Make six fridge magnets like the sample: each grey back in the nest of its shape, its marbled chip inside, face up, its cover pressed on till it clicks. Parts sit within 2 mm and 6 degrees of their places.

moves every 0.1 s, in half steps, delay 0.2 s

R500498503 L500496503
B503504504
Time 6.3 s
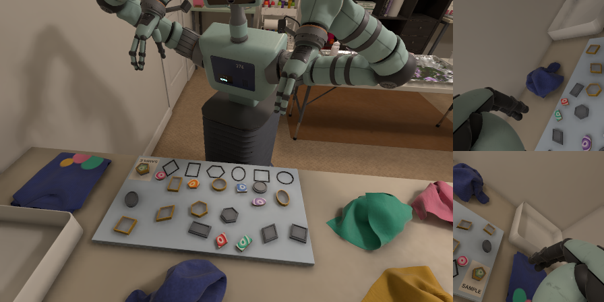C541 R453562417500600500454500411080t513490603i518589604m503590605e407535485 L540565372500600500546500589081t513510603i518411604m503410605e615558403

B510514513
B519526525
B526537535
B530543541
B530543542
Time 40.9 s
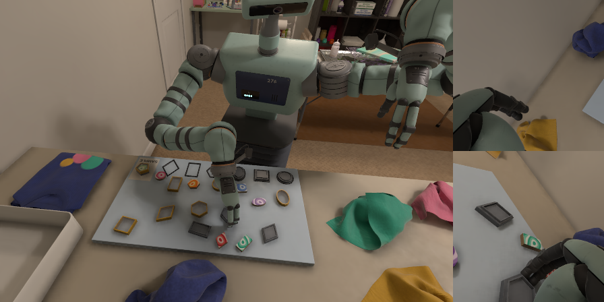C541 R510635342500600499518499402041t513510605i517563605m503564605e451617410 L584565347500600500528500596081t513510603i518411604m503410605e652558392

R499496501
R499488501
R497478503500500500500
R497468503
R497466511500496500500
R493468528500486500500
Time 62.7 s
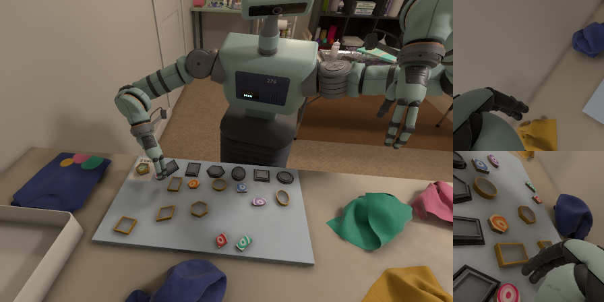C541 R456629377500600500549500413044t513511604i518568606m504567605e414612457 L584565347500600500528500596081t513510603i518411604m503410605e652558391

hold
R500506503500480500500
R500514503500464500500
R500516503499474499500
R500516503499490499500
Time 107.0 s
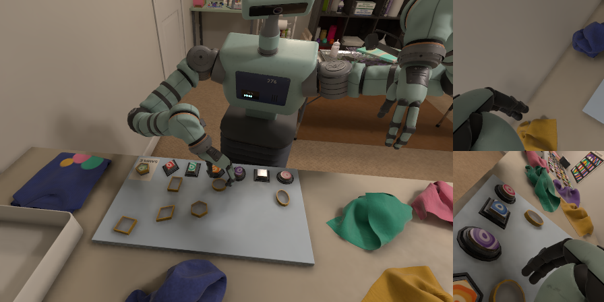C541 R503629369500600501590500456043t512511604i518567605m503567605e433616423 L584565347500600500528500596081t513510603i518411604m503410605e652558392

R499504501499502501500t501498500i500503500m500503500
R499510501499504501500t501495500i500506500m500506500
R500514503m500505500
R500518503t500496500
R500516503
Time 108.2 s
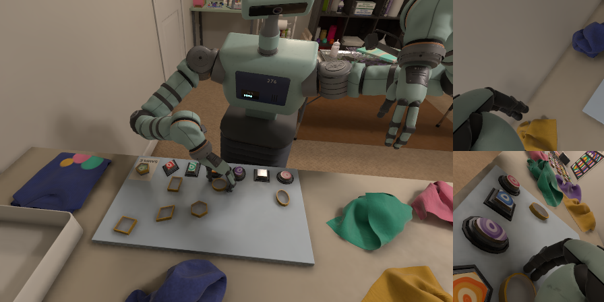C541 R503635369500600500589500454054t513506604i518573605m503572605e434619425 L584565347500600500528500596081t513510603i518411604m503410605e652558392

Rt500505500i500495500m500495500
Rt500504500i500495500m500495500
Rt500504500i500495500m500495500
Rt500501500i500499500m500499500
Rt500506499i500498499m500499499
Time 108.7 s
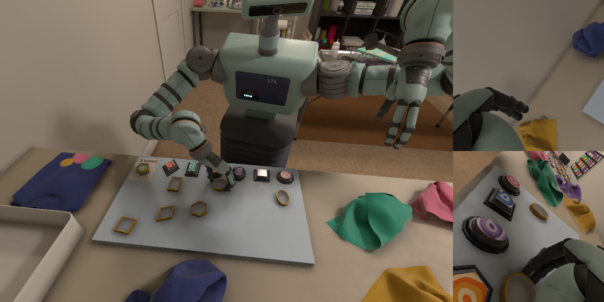C541 R503635369500600500589500454041t513512605i518566605m503566605e434619425 L584565347500600500528500596081t513510603i518411604m503410605e652558392

Rt500509499i500496499m500499499
Rm500498499
Rt500509499i500494500m500496500
hold
Rt501508499
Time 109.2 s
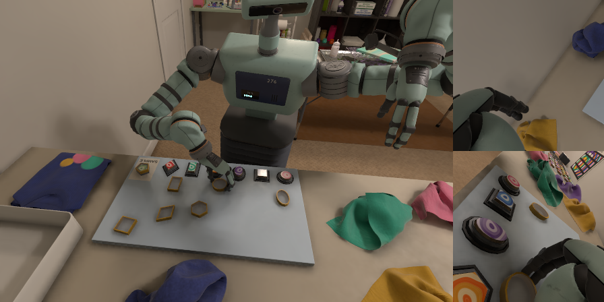C541 R503635369500600500589500454039t513513604i518565605m503565605e434619425 L584565347500600500528500596081t513510603i518411604m503410605e652558392

hold
R500488503
R500472503
R507464505
R522466507500502500500
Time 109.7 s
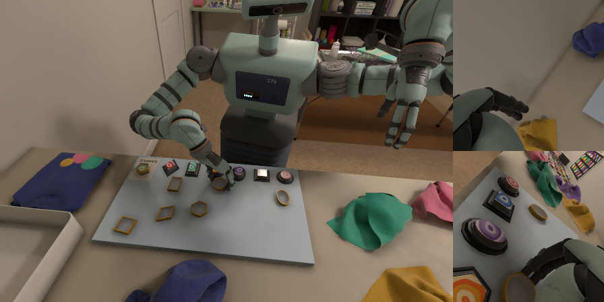C541 R503633369500600500589500454039t513513604i518565605m503565606e434619424 L584565347500600500528500596081t513510603i518411604m503410605e652558392

R548474511500506500500
R577486516499510499500e541502462
R594494520499510499500e556508457
R597496520500510500500e561504458
R597496520500510500500
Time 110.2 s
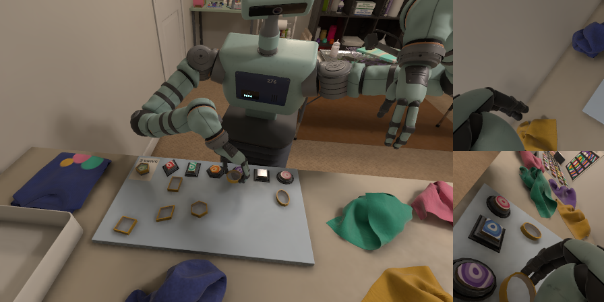C541 R516627371500600500586500450039t513513604i518565605m503565606e438614417 L584565347500600500528500596081t513510603i518411604m503410605e652558392

R597496520499510499500
R595498521500510497500
R595498521500510497500e581498467
R581498518499510499500e573500476
R559502514499508499500
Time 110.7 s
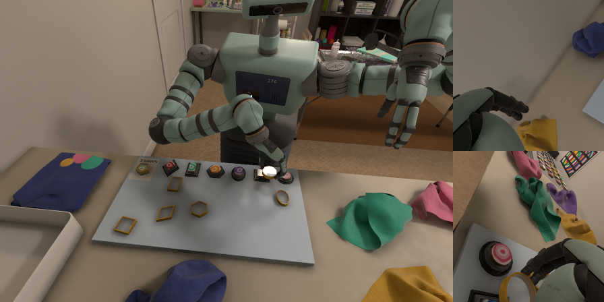C541 R543627376500600500581500441039t513513604i518565605m503565606e456613405 L584565347500600500528500596081t513510603i518411604m503410605e652558392

R534504510
hold
hold
hold
hold
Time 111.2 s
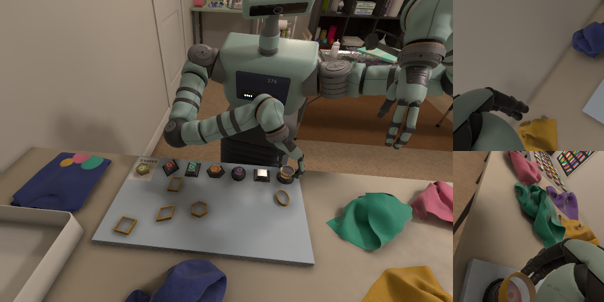C541 R554628378500600500578500438039t513513604i518565605m503565606e468613402 L584565347500600500528500596081t513510603i518411604m503410605e652558391

R498506504
R497516503500498500500
R497516503
R499512501
R500506503
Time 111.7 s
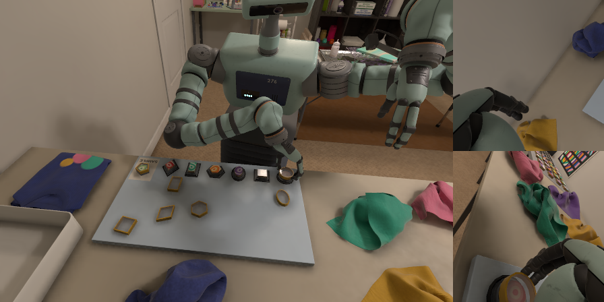C541 R554630378500600500579500438039t513513604i518565605m503565606e468614402 L584565347500600500528500596081t513510603i518411604m503410605e652558392

R500502503
hold
hold
R499502501t500512499i499493499m501496499
R497506503500502500500t501523495i499486497m501492497
R497508503t502534489i499478494m501488496
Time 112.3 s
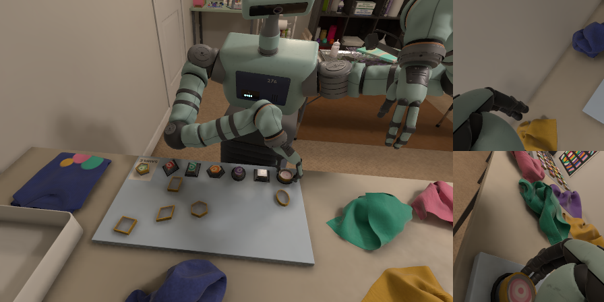C541 R554633378500600500579500439039t513513604i518565605m503564606e468616403 L584565347500600500528500596081t513510603i518411604m503410605e652558392

R499512501t503534488i499477493m501487496
R499516501t503535488i499477493m501486496
R499518501
R499518501m500487497
R499514501501500501500
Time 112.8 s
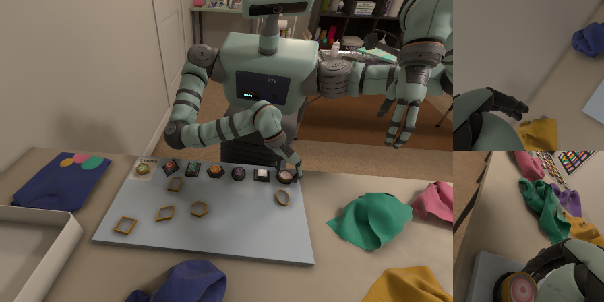C541 R554634378501600500578499438036t513514604i518564605m504564605e468617404 L584565347500600500528500596081t513510603i518411604m503410605e652558391

R499504501
R496496501
R496496501
hold
R497498503
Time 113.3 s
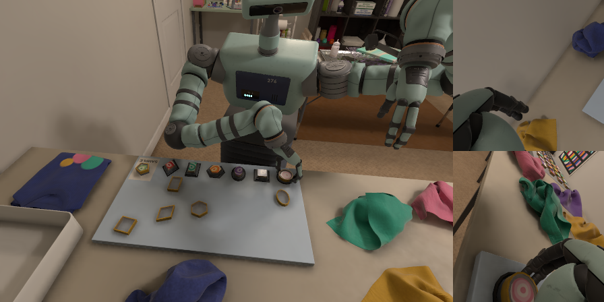C541 R554633378500600500578500438036t512514604i518563605m503563605e468616403 L584566347500600500528500596081t513510603i518411604m503410605e652558391

hold
Rt502527492i500483496m501490497
Rt501510498i500494499m500497499
Rt500499500i500501500m500501500
Rt500499500i499501500m500501500
Rt500498500i499501500m500502500
Rt500498500i500502500m500502500
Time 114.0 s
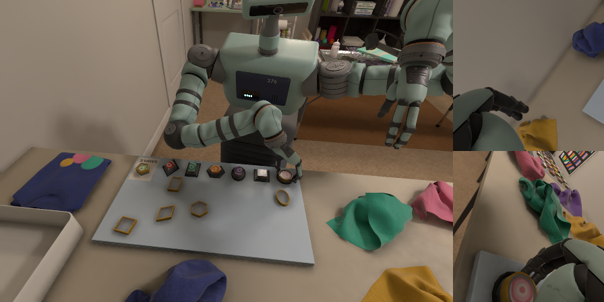C541 R554633378500600500578500438039t513513604i518565605m503564605e468616403 L584565347500600500528500596081t513510603i518411604m503410605e652558391

Rt500494500i500505500m500505500
Rt500494500i500508500m500506500
R500494503t500496500i500506500m501504500
R500478503t500499500i500502500
R496464501i500498500
R482466495500504500500t500501500i500498500
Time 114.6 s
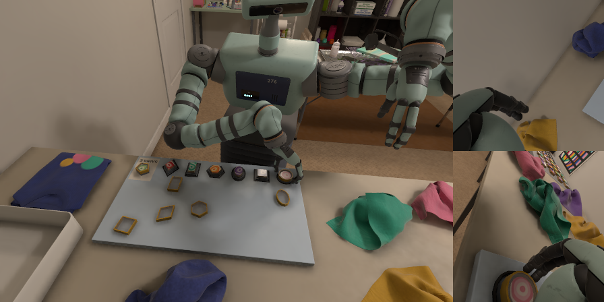C541 R554633378500600500578500438053t513506604i518573605m503571605e468616403 L584565347500600500528500596081t513510603i518411604m503410605e652558391

R464476487500512500500e474492502
R433488474500520500500e453502513
R408496465500526500500e434502522
R397498461500530500500e428500528
R396498460500532500500e432500529
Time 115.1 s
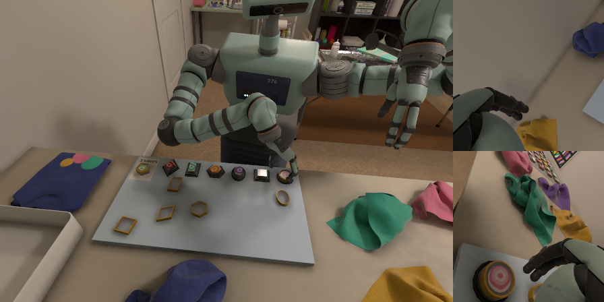C541 R546627375500600500573500431051t513507604i518571605m504571605e462612403 L584565347500600500528500596081t513510603i518411604m503410605e652558391

R399496460499532501500e439498531
R399496460499530501500
R399496460500530500500
R397498461501532501500
R397498461500532503500
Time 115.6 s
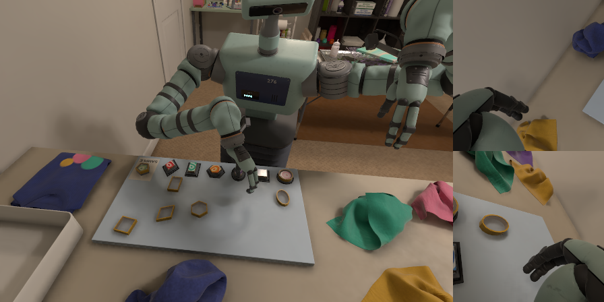C541 R518627363501600500550500413051t513507604i518571605m504571605e443611412 L584565347500600500528500596081t513510603i518411604m503410605e652558392

R399498460499530501500
R399496460499530501500e470500527
R399496460500530500500
R399498460500530500500
R399498460499532501500
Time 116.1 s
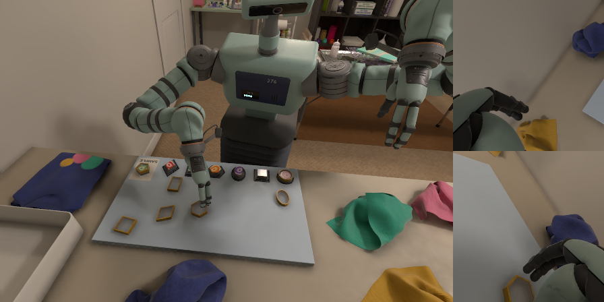C541 R489627352500600500522500403051t513507604i518571605m504571605e431609420 L584565347500600500528500596081t513510603i518411604m503410605e652558392

R400496461499532501500
R400496461499530501500
R399498460499530501500
R406500462499530501500
R426506470499524501500
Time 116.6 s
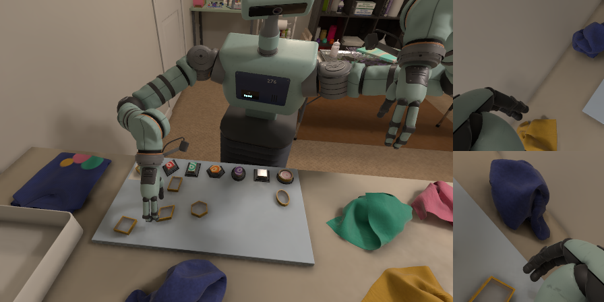C541 R461627340501600500493500400051t513507604i518571605m504571605e426606425 L584565347500600500528500596081t513510603i518411604m503410605e652558392

R451510482499514501500
R476506492499506501500
hold
hold
hold
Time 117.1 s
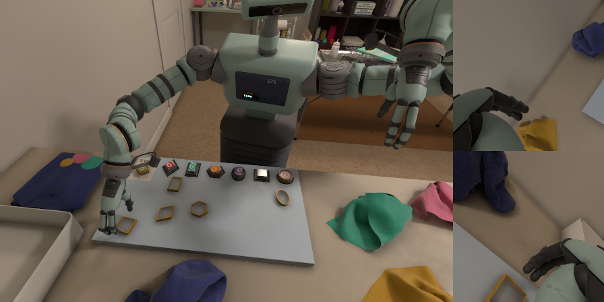C541 R443629333501600500476500403051t513507604i518571605m504571605e426605424 L584565347500600500528500596081t513510603i518411604m503410605e652558392

hold
hold
R501496501
hold
R501496501
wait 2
R501514504500502500500
R501528504
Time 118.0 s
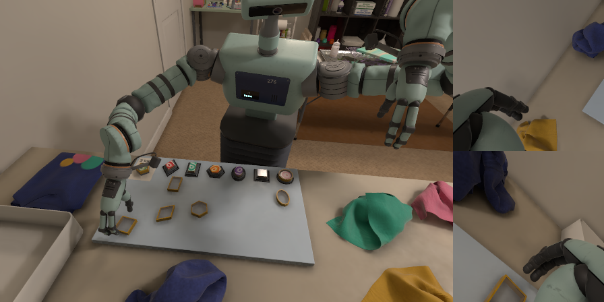C541 R443629333500600500475500403051t513507604i518571605m504571605e426605424 L584565347500600500528500596081t513510603i518411604m503410605e652558392

R501524501
R501512501
R500504503
hold
hold
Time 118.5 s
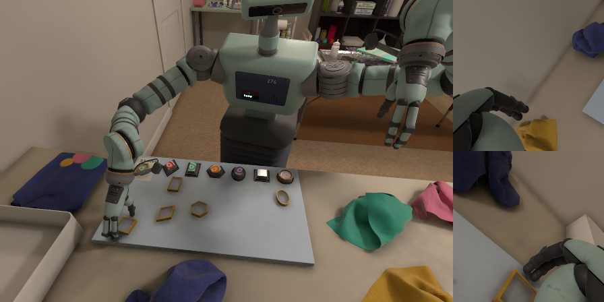C541 R444634333500600500475500403051t513507604i518571605m504571605e427608425 L584565347500600500528500596081t513510603i518411604m503410605e652558392

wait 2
Rt500503500i500497500m500497500
Rt500505500i500494500m500495500
Rt500505500
Rt500505500i500495500m500495500
Rt500504500i500495500m500495500
Rt500504500i500495500m500495500
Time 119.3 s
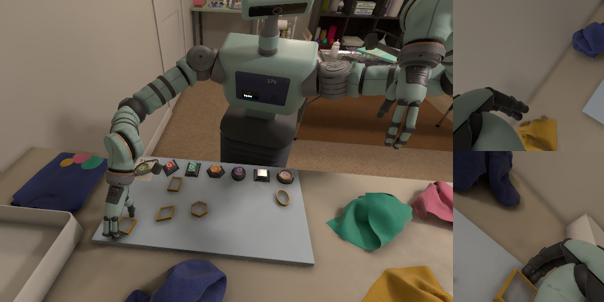C541 R443634333500600500475500403045t513510604i518568605m504568605e427608425 L584565347500600500528500596081t513510603i518411604m503410605e652558392

Rt500499500i500498500m500495500
Rt500503500m500500499
Rt500508499i500497499m500500499
Rt501510499
Rt501510499i500495500m500497500
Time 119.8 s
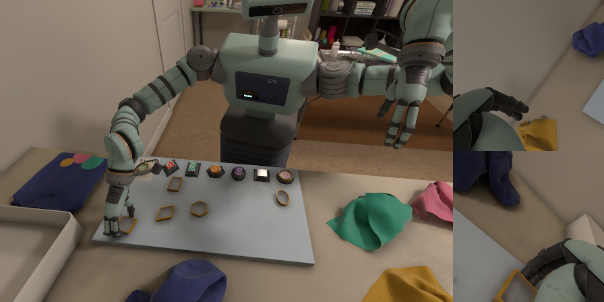C541 R443634333500600500475500403038t513512605i518563605m504562605e427608425 L584565347500600500528500596081t513510603i518411604m503410605e652558392

Rt501508499i500495500
hold
Ri500494499m500496499
R500494503
R500480503
R504466504500498500500
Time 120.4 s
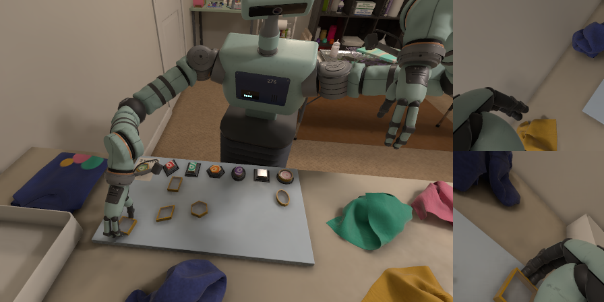C541 R443634333500600500475500403036t513514604i518563605m504564605e427608425 L584565347500600500528500596081t513510603i518411604m503410605e652558392

R521462511500490500500
R539466522500480500500
R569480537500462500500
R595492551500448500500
R606496557500444500500
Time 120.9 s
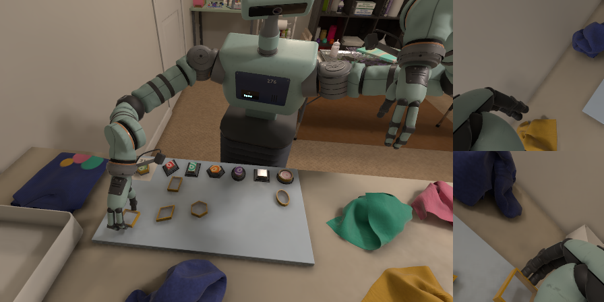C541 R448628335500600500482500402036t513514604i518563605m504563605e426605425 L584565347500600500528500596081t513510603i518411604m503410605e652558392

R608498559501442499500
R608498559501440499500
R608498556501440499500e522520485
R609498557501442499500e529522479
R609496557501442499500
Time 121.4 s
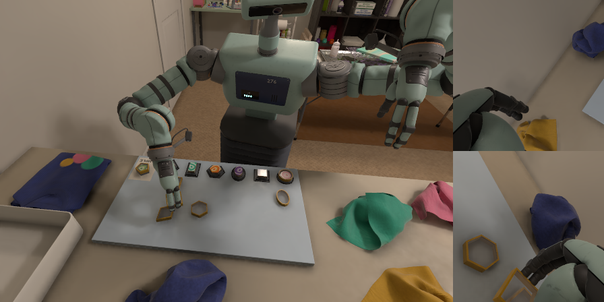C541 R473627348499600500528500404036t513514604i518563605m504563605e426608427 L584565347500600500528500596081t513510603i518411604m503410605e652558392

R609496557501440499500
R609498557501440499500
R608498559501442499500
R608496559501442499500e560514459
R609496557501440499500
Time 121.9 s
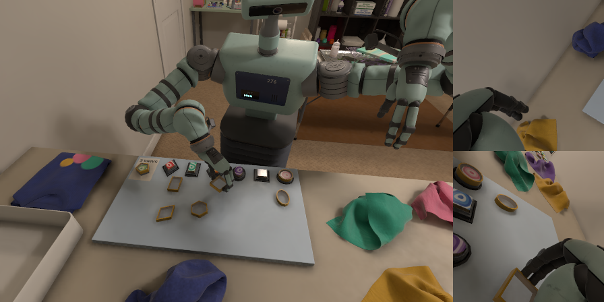C541 R503627363499600500575500434036t513514604i518563605m504563605e434612419 L584565347500600500528500596081t513510603i518411604m503410605e652558392

R604498554501444499500
R580500543500456497500
R552502531500472497500
R523502517501486499500
R505500506
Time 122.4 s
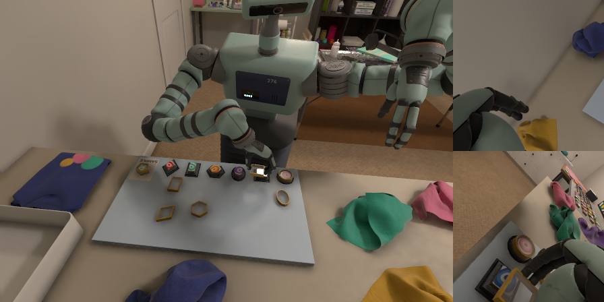C541 R533627378499600500599501484036t513514604i518563605m504563605e450613408 L584565347500600500528500596081t513510603i518411604m503410605e652558392

hold
hold
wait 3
R497496503
hold
hold
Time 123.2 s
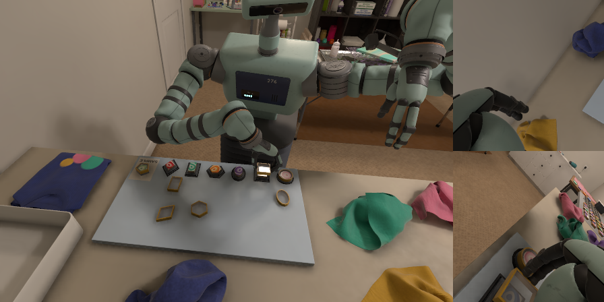C541 R536628380500600501600500490036t513514604i518563605m504563605e453614407 L584565347500600500528500596081t513510603i518411604m503410605e652558392

Rt499508499m500497500
hold
R499502501
R499512501
R499518501
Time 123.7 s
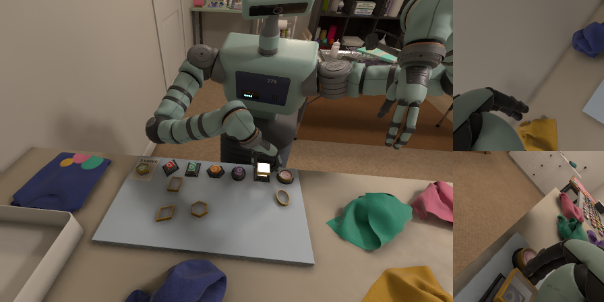C541 R536628380500600500600500490036t512514604i518563605m504563606e453614407 L584565347500600500528500596081t513510603i518411604m503410605e652558392

R499516501497498500500
R499510501
R497504503500500500500
R498502504
R500500503t501508499i499495499
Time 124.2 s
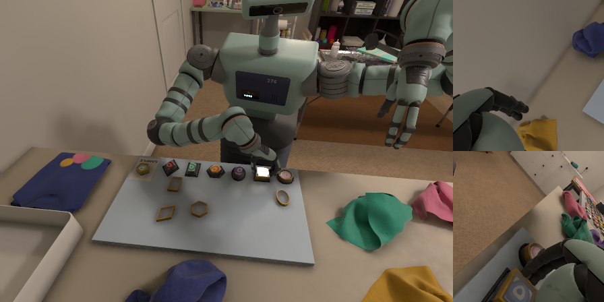C541 R536632380500600500600500491036t512514604i518563605m504564606e453617409 L584565347500600500528500596081t513510603i518411604m503410605e652558392

hold
R499498501
Re504510502
hold
hold
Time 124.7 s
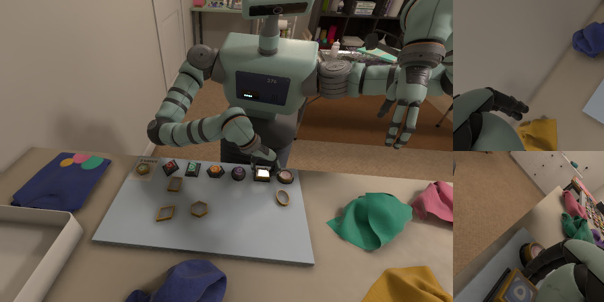C541 R536632380500600500600500491036t512514604i517563605m503563606e453617409 L584565347500600500528500596081t513510603i518411604m503410605e652558392

hold
R498502504500502500500t502517497i500490498m500494498
R498506504500504500500t503528492i500483496m500490497
R499508501500504500500t504535488i500478493m500488496
R499512501
R499516501t504535487i499478493m501487496
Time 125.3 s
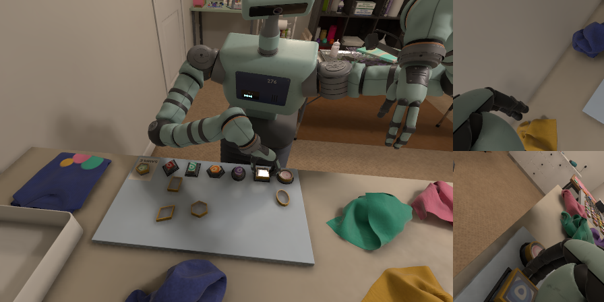C541 R536633380500600500599500490035t512514604i517562605m503563605e453618410 L584565347500600500528500596081t513510603i518411604m503410605e652558391

R499520501t504535488m501488497
hold
R497514503
R497506503
R499496501
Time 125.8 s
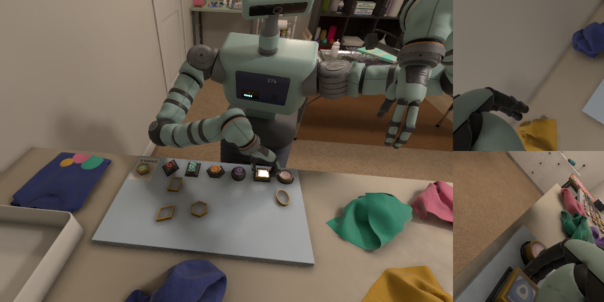C541 R536634380500600500599500489034t512515604i517561604m504562604e453619410 L584565347500600500528500596081t513510603i518411604m503410605e652558391

R499496501
hold
hold
hold
Rt503527492i500483496m500491497
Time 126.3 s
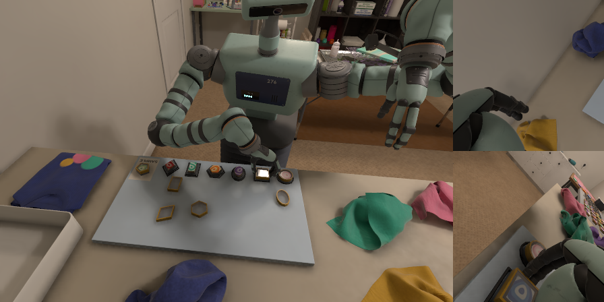C541 R536633380500600500599500489034t512515604i517561605m504562605e453618409 L584565347500600500528500596081t513510603i518411604m503410605e652558391

Rt501510498i500494499m500497499
Rt500499500i500501500m500501500
Rt500499500i500501500m500501500
Rt500498500i500502500m500502500
Rt500498500i500502500m500502500
Rt500494500i500506500m500506500
R499494501t501495500i500507500
R500478503t501497500i500504500m500503500
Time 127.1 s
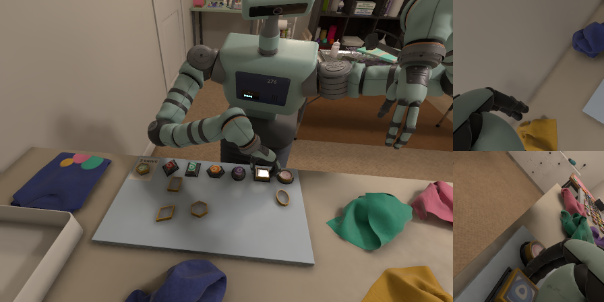C541 R536633380500600500599500489039t512512604i517564605m504565605e453618410 L584565347500600500528500596081t513510603i518411604m503410605e652558391

R503464497500498500500t501500500i501501500m500501500
R523470460500490500500t500501500
R546484420500482500500
R557498402499478499500t500501500e595478462
R554506408499480499500e598480471
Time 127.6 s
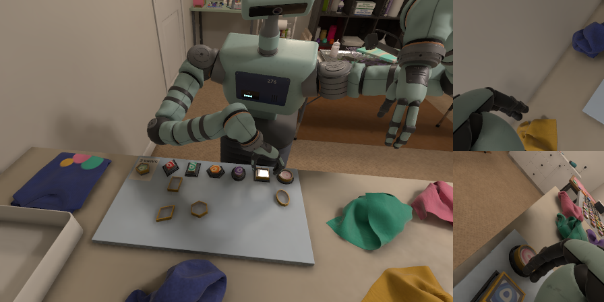C541 R538628376500600500600500492049t513508604i518570605m503569605e456613406 L584565347500600500528500596081t513510603i518411604m503410605e652558391

R532506446497488500500
hold
R499498501
hold
R499500501
